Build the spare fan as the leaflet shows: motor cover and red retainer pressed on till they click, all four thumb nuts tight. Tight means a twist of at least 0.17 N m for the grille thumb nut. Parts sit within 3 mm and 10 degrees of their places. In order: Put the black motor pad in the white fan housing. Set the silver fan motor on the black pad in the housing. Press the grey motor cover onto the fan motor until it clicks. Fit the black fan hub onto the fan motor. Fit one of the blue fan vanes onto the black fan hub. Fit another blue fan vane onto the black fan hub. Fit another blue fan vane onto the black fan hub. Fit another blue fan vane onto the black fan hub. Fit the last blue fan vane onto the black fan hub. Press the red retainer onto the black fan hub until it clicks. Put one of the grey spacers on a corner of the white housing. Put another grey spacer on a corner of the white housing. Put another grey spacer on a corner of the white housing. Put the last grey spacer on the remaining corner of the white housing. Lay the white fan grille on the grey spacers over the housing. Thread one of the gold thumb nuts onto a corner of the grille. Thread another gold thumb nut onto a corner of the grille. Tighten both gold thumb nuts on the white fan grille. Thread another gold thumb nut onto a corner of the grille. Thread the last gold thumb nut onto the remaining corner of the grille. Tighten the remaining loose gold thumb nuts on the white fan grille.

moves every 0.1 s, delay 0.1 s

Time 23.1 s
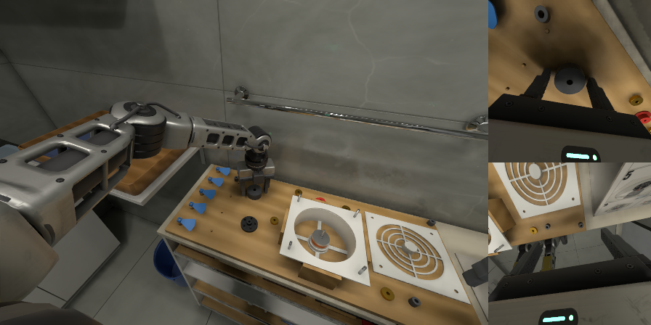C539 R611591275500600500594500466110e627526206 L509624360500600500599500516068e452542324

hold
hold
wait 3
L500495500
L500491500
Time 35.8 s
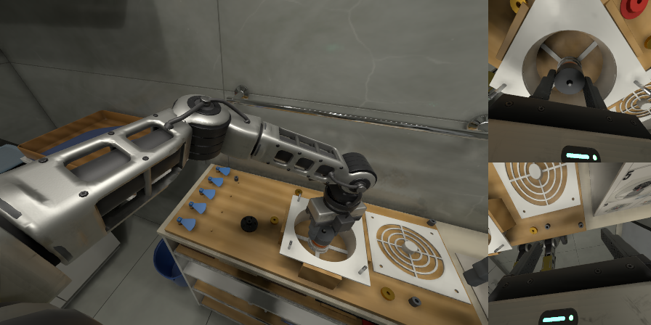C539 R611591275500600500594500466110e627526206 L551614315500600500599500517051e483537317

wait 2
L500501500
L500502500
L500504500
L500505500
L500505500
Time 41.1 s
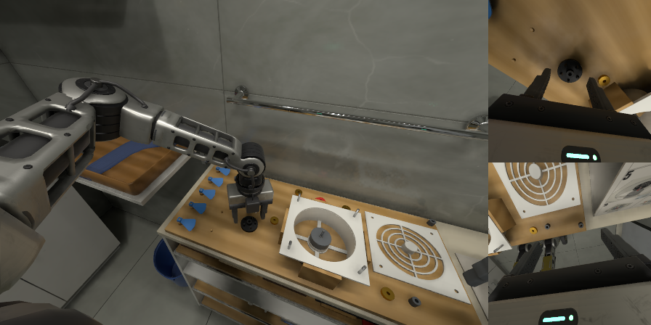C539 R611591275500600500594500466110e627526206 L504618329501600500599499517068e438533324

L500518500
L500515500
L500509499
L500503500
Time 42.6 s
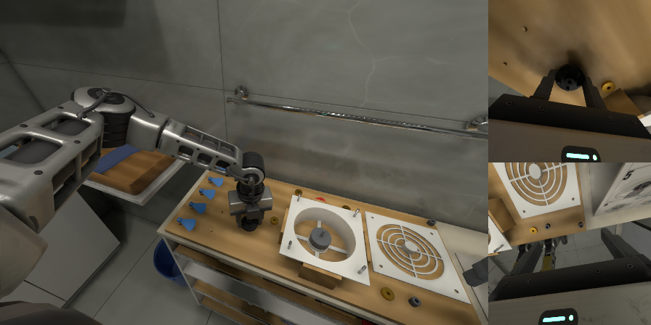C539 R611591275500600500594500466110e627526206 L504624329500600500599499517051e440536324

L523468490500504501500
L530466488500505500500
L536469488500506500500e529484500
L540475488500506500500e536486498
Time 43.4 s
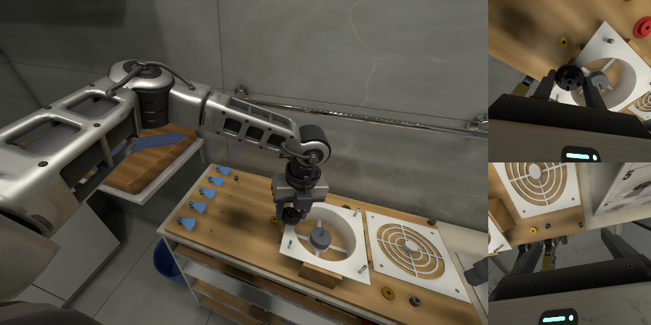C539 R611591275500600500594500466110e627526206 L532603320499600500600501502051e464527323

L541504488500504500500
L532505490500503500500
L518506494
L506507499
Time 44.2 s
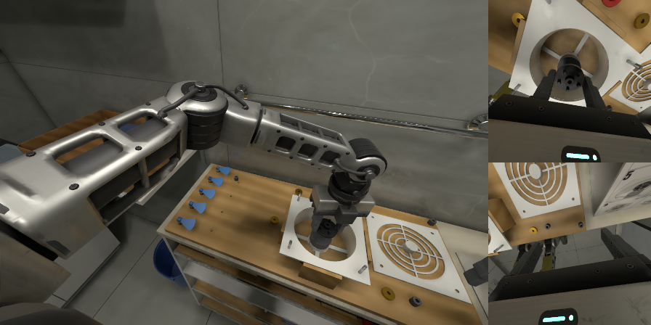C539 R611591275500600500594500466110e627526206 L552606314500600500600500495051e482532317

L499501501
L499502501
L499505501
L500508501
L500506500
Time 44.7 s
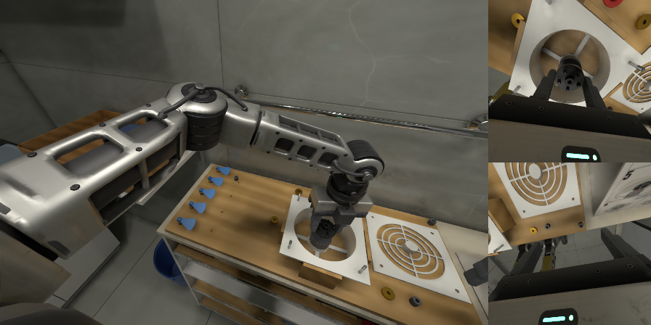C539 R611591275500600500594500466110e627526206 L551608315500600500600500495051e482533317

hold
hold
hold
L500506500
L500512500
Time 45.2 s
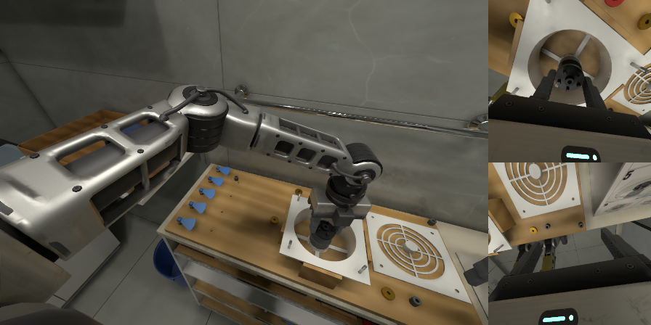C539 R611591275500600500594500466110e627526205 L551609315500600500600500495051e482534317

L500515500
L500513500500500500514
L500508500
hold
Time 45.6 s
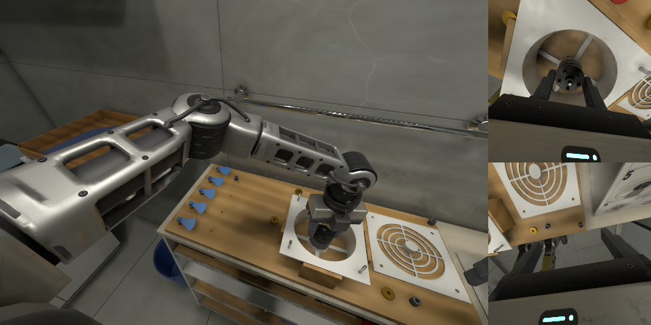C539 R611591275500600500594500466110e627526205 L551615315500600500600500495052e483537317

hold
hold
hold
L500496500
L500491500
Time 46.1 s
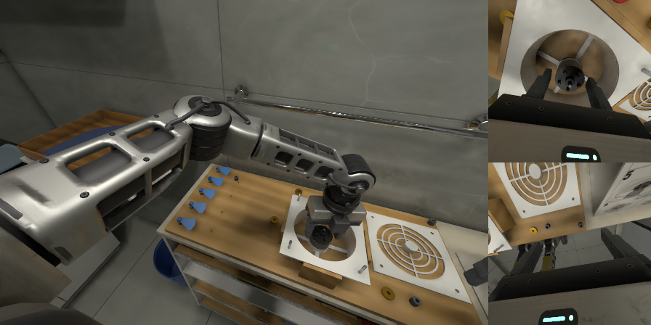C539 R611591275500600500594500466110e627526205 L551615315500600500600500495065e483537317

L500487500
L498485501500498500471
L489483503500488500500
L478483506500477500500
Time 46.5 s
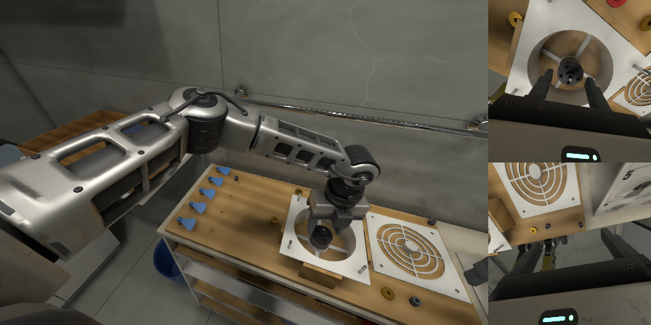C539 R611591275500600500594500466110e627526206 L550609315500600500600500499044e482534317

L469488508499464500500
L464493509499454500500e466487511
L463497510499451500500e465486509
L464499510499450500500e465490507
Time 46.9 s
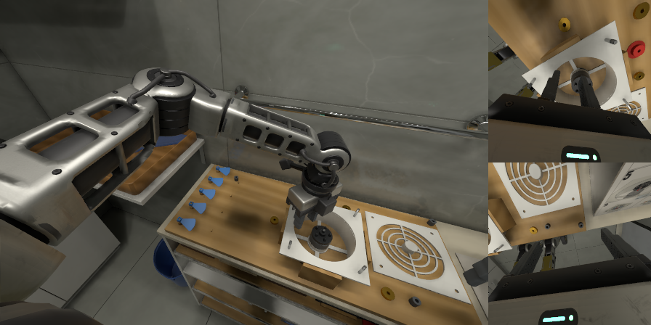C539 R611591275500600500594500466110e627527205 L537605318501600499584500554036e469529322

L465500509499450500500
L466500508500450500500
L467501508500450499500
L468502508500450499500
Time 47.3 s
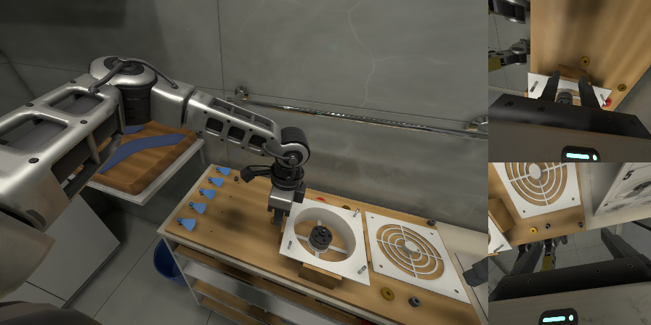C539 R611591275500600500594500466110e627526206 L521605322502600500525500597036e454525324

L468502507500450500500
L468502506500450500500e472494497
L469503505500450499500e472494496
L468504504500450499500
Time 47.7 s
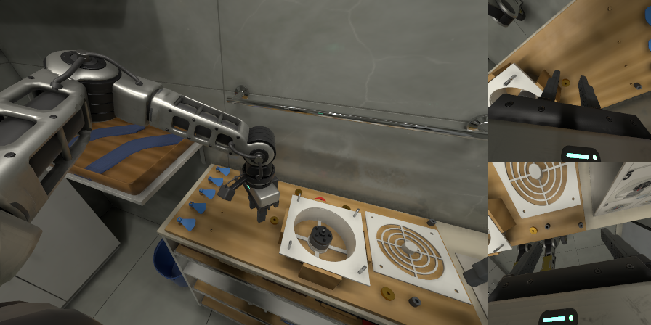C539 R611591275500600500594500466110e627526206 L507606325503600502451500587036e441523324

L468505503500450500500
L468506502500450500500
L467506501501450500500
L466506501501450501500e473501491
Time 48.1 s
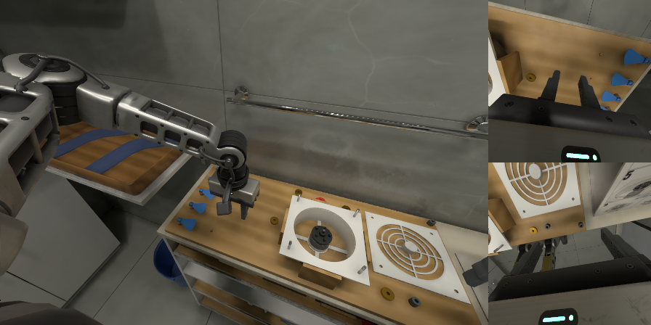C539 R611591275500600500594500466110e627526206 L493608326502600504405501530036e428524321

L466505502501450501500e474501490
L466505503501450500500e472503488
L464505503500450500500e471504486
L462505503500450501500e472505485
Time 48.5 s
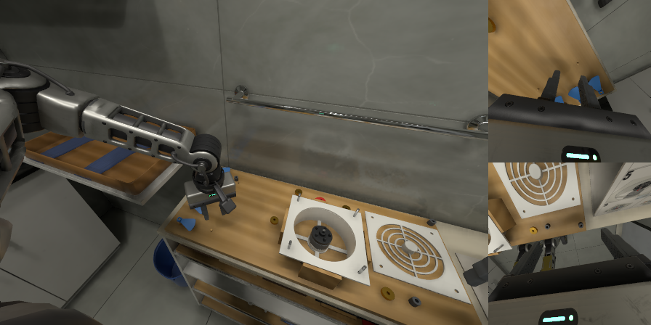C539 R611591275500600500594500466110e627526206 L478610327498600505410501456036e416525317

L461505503501450501500
L460506503501453501500e470514479
L462507503500463501500
L468507503500475501500
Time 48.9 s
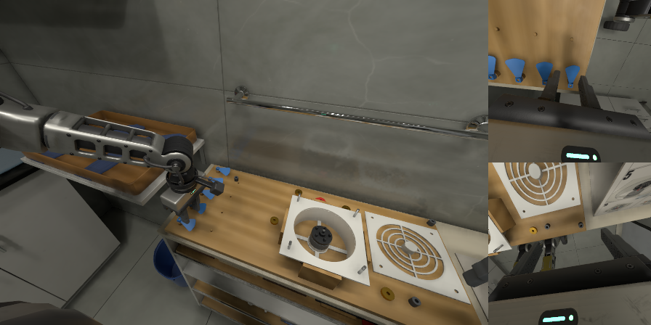C539 R612591275500600500594500466110e627526206 L461613329494600503461500408036e402529308

L482507501500487501500
L494506500
L500504500500500500500
hold
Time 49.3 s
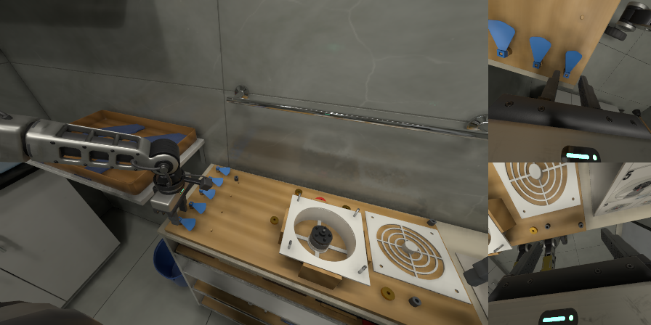C539 R611591275500600500594500466110e627526205 L454615329493600502477500403036e397531303

L500500500
hold
L500501501500500500488
L500506503500501500500
L499512504
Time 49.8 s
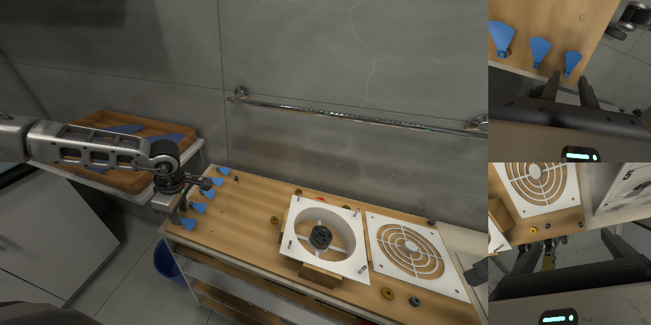C539 R611591275500600500594500466110e627526206 L454616329493600502477500403023e397531304

L499514503500501500500
L499512501
L499507500
hold
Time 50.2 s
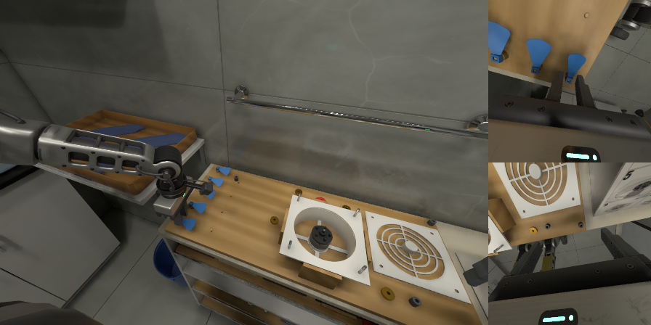C539 R611591275500600500594500466110e627526206 L454621330493600502476500403024e398533305

L500500500
L500500500500500500486
hold
hold
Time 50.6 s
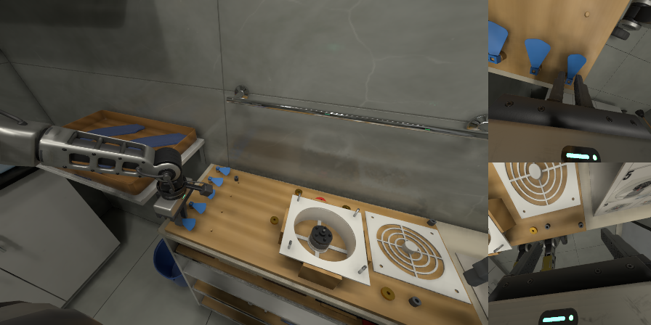C539 R611591275500600500594500466110e627526206 L454622330493600502476500403013e398533305

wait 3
L500497500
L500493500
L500488500
L503486500500502500500
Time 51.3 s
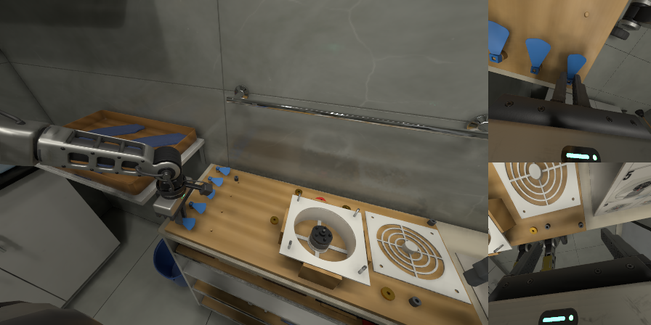C539 R611591275500600500594500466110e627526205 L454620330493600502476500403013e398533305

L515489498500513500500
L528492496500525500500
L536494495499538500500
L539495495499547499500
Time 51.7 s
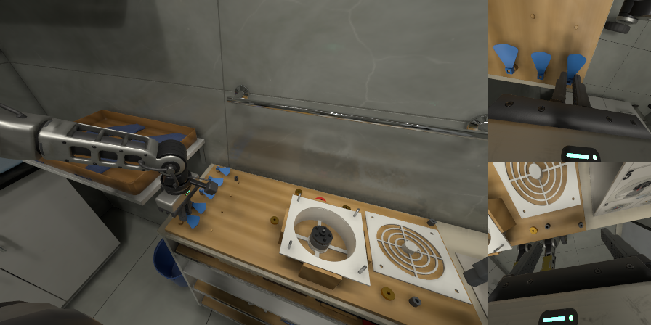C539 R612591275500600500594500466110e627526206 L460615329494600503457500410013e401531307

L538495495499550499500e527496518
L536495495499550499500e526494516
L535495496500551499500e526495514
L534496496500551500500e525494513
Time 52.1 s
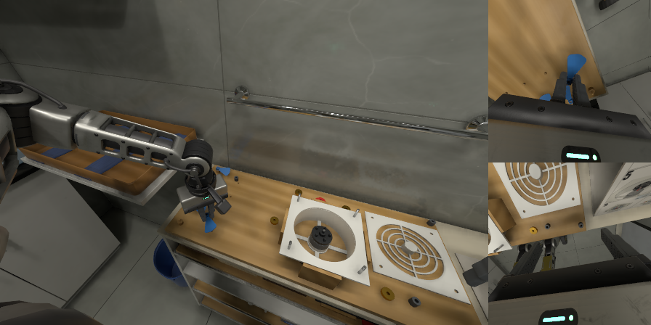C539 R611591275500600500594500466110e627526206 L476614327498600505408500461013e412530315

L533495496499551500500e528494512
L533495496499551500500
L531495497499551500500
L531495497499551500500
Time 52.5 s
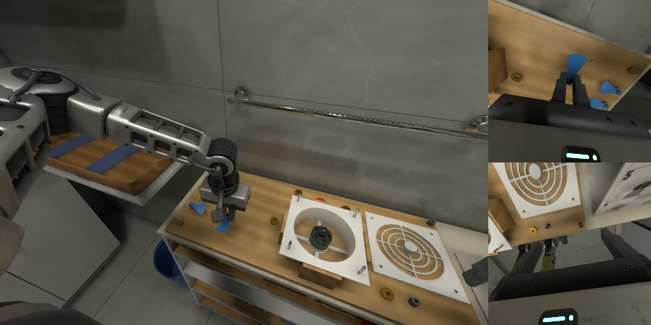C539 R611592275500600500594500466110e627526206 L491612326501600505407500537013e424528320

L531494498499551500500
L530493498500551500500e526495505
L530492499500551500500
L530492499500550501500
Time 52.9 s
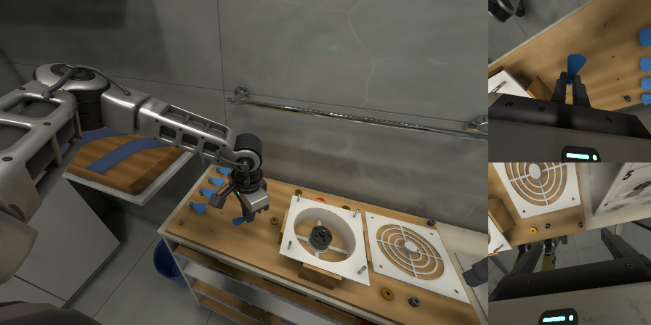C539 R611591275500600500594500466110e627526206 L505609324503600501459500591013e436527323

L530492499500550501500
L530492500500551500500
L530493501500551500500
L531493501500551500500e531500499
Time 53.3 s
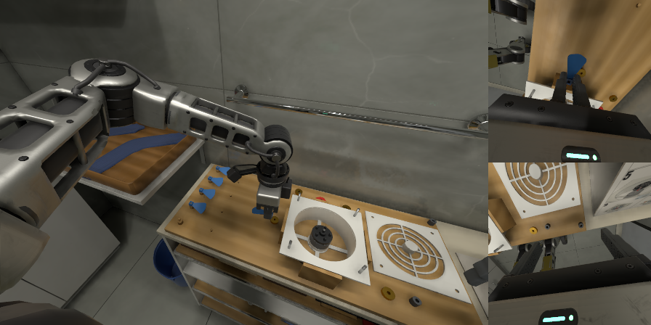C539 R611591275500600500594500466110e627526206 L518605324502600499534500594013e448526325

L532493500501551500500
L533495499501551500500
L534499497501552500500
L535501496501552500500
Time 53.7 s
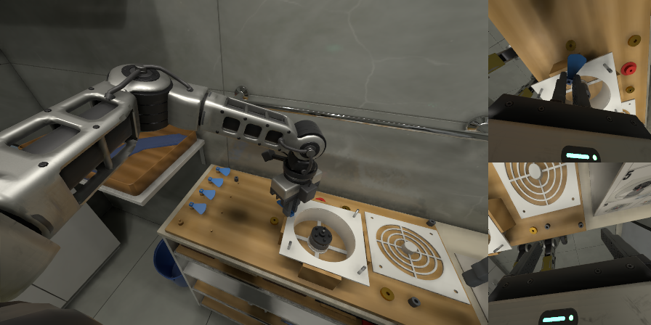C539 R612592275500600500594500466110e627526206 L532603324501600498590500544013e462528324

L536505494501551500500
L537509492501549500500
L533512491501538499500
L527512492501525499500
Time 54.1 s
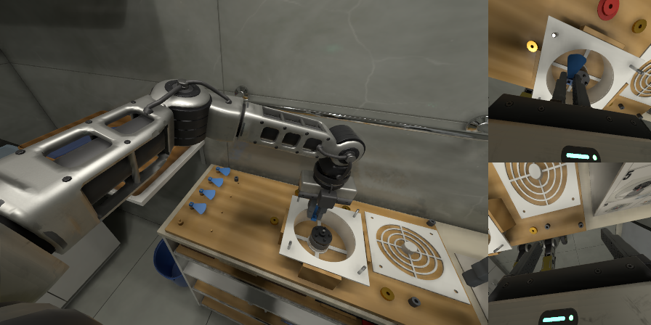C539 R611592275500600500594500466110e627526206 L548605322500600499595500470013e478533319

L515510496501513500500
L505507499
hold
L500501500500500499500
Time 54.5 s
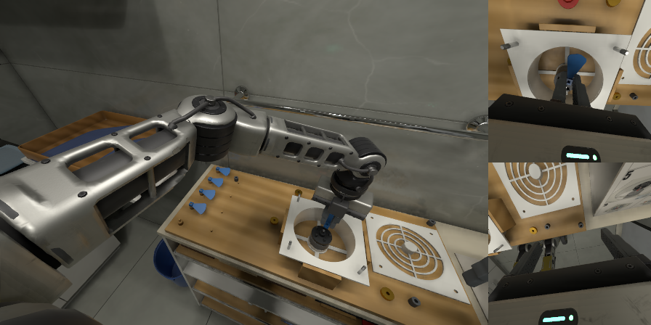C539 R611592275500600500594500466110e627526206 L555609319500600500585501448013e485537315

hold
hold
L500501501
L499502501
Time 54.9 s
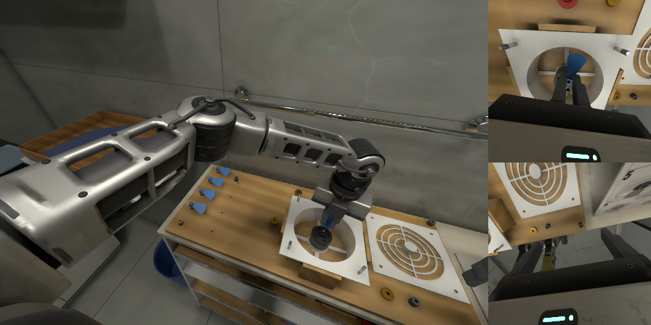C539 R611592275500600500594500466110e627526206 L555610319500600500585500448013e485537316

L499505501
L500507500
L501507499
L501506499
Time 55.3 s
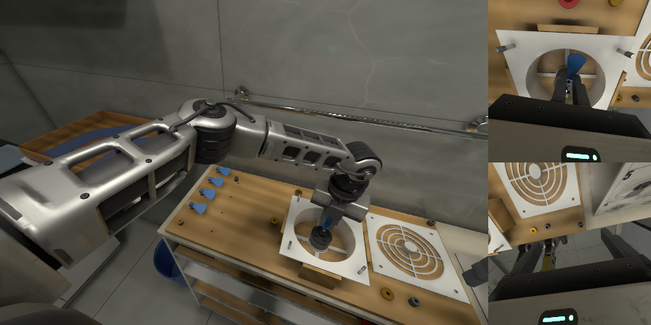C539 R611592275500600500594500466110e627526206 L555612320500600500585500448013e485538315

L500504499
L500502500
hold
hold
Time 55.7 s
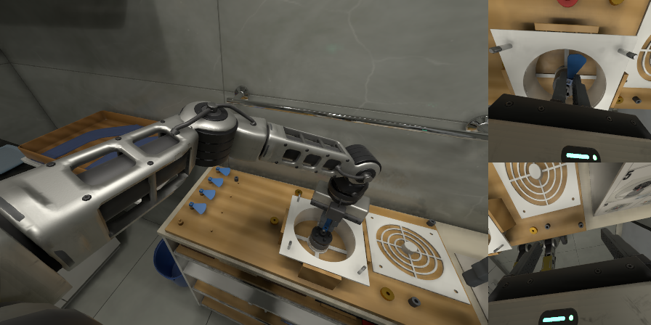C539 R612592275500600500594500466110e627526206 L555613320500600500585500448013e485539315

L500501500500500500505
hold
L500499500
L500493500
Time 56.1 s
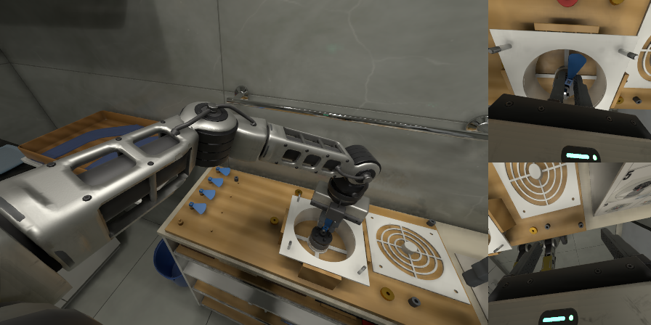C539 R611592275500600500594500466110e627526206 L555613319500600500585500448018e485539315

L498487501500498500518
L488486504500488500500
L476489509499475500500
L468492512499462500500
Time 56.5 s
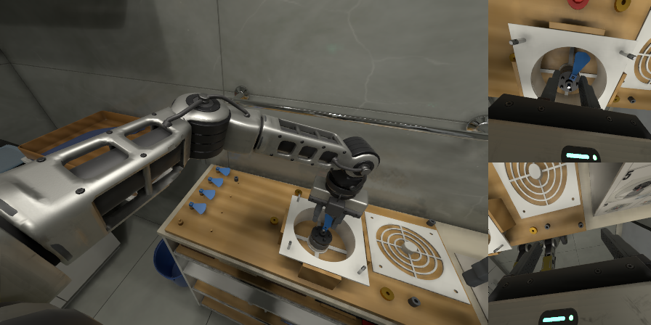C539 R611592276500600500594500466110e627526206 L551608321500600500591500459036e483536317

Re500501500 L466495512499454501500e469488512
L467496512499450501500
L468497511499449500500
L468499510499449500500
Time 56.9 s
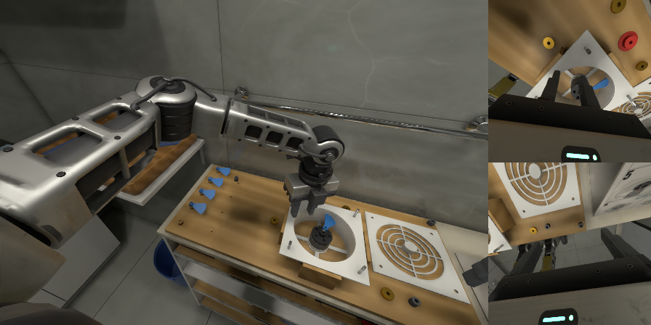C539 R611591275500600500594500466110e627526206 L537606326500600499596500527036e469532322

L469500510499449500500
L470500510500448500500
L471500509500448500500
L471501508500449499500e474494501
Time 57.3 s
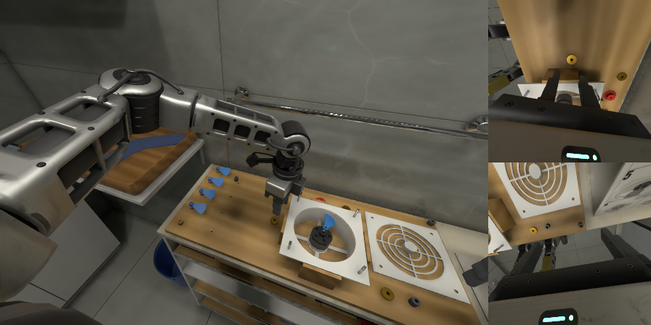C539 R611591275500600500594500466110e627526206 L524606330502600499549500587036e456529325

L471503508500449499500e474494500
L472503508500449499500e475496499
L471504506500449499500e476498498
L471505506500449499500e476499497
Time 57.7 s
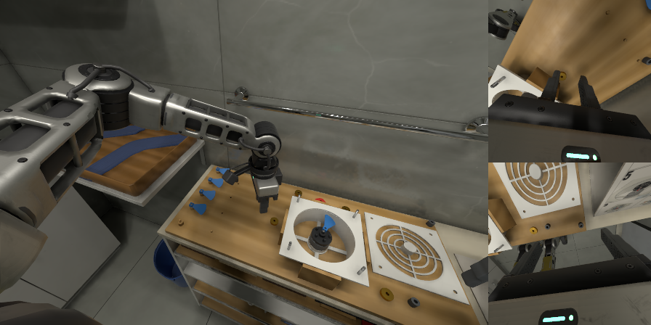C539 R612592276500600500594500466110e627526206 L511608334503600501475500597036e444528325

L471505506500449499500e476498496
L471504506500449500500
L471504507500449500500
L470505507501449500500
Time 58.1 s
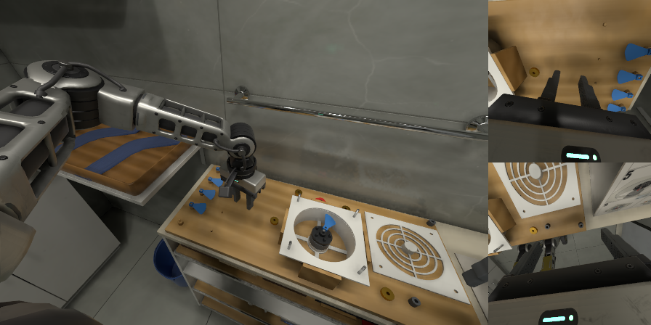C539 R611592275500600500594500466110e627526206 L498609336502600504414500552036e433527323

L469505506501449500500
L469504507500449500500e480499493
L469504507500449500500
L468504508501449501500
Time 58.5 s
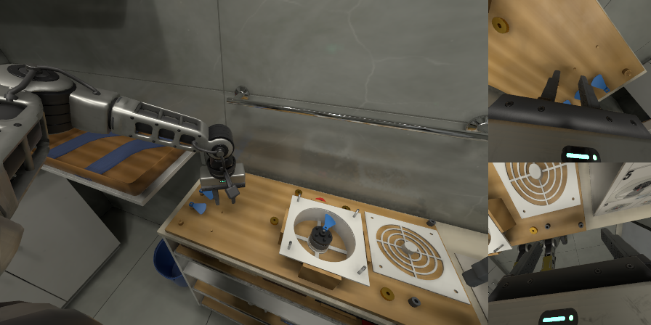C539 R611592275500600500594500466110e627526206 L485611339499600505403500477036e423527320

L466504507501449501500
L464504508500449501500
L463504508500451501500e478501488
L465505508501461501500e482499489
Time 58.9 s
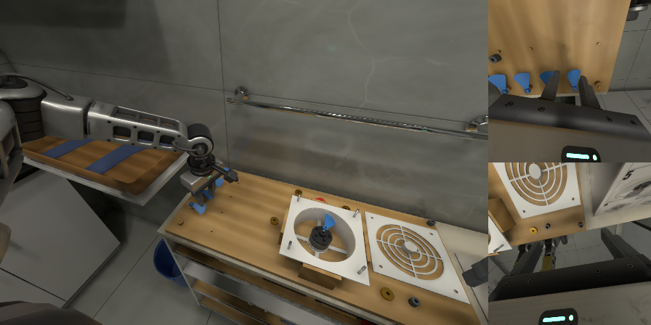C539 R611592275500600500594500466110e627526206 L470613343495600503446500416036e413529315

L470506507501474501500
L483507504500487500500
L495506501
L500504500
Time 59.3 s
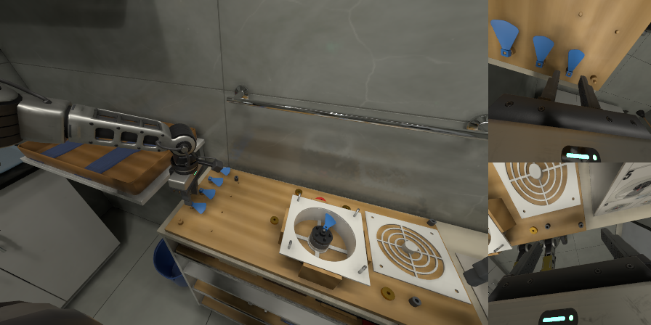C539 R612591275500600500594500466110e627526205 L459615345494600502477500403036e407529311

hold
L500500500500500500500
hold
L500501500500500500488
L500506500500501501500
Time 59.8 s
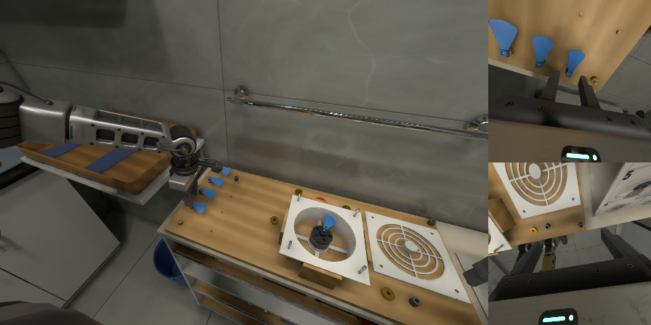C539 R611591275500600500594500466110e627526205 L459616345494600502477500403036e407529312

L501512500
L501514500500501500500
L499513500
L499507500
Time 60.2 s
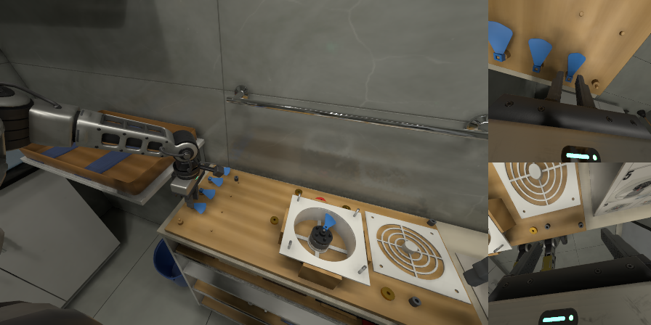C539 R611591275500600500594500466110e627526205 L460620345493600502476500403024e408531313

hold
hold
L500500499500500500486
hold
